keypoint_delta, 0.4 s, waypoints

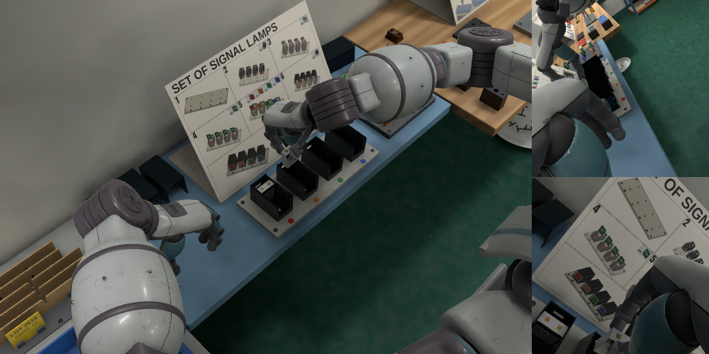R 48 1044 909, 11 99 9, -70 1 71, 11, tips 21 43 153, 30 74 154, 6 75 155. L -137 1007 621, 0 100 1, -72 0 -70, 62, tips 21 -16 153, 30 -99 155, 5 -99 155. Base. Camera 1173, 0 78 62, 100 0 0

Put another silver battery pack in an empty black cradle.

R499506496495498513511498497t502514496i500491497m500496498 L500500500497501497503501503t500500500i500500500m500500500 B500500500
